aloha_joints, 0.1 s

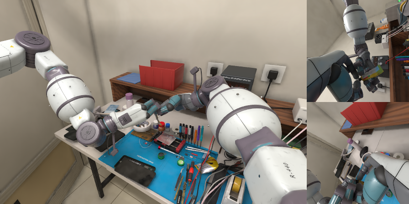R joints 108 54 -76 87 135 -74 26, 707 -164 214, -72 61 -34, 69 54 -49, 3, tips 24 41 133, 27 74 135, 8 55 83. L joints 132 16 -126 121 -35 -87 69, 717 -154 242, 100 -2 -5, -1 80 -60, 0, tips 24 -44 133, 27 -70 136, 9 -56 81. Torso joints 343. Camera 241 -473 560, 74 49 -47, 54 -84 -2
[2.310, 0.285, -2.206, 2.104, -0.616, -1.513, 1.213, 0.00, 0.024, -0.044, 0.133, 0.027, -0.070, 0.136, 0.009, -0.056, 0.081, 1.882, 0.941, -1.320, 1.518, 2.350, -1.286, 0.459, 0.02, 0.024, 0.041, 0.133, 0.027, 0.074, 0.135, 0.008, 0.055, 0.083, 0.343]

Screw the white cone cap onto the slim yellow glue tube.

[2.309, 0.284, -2.205, 2.104, -0.616, -1.514, 1.212, 0.00, 0.025, -0.043, 0.133, 0.027, -0.070, 0.135, 0.009, -0.056, 0.081, 1.882, 0.941, -1.320, 1.519, 2.350, -1.286, 0.459, 0.00, 0.024, 0.042, 0.132, 0.027, 0.071, 0.134, 0.008, 0.054, 0.083, 0.343]
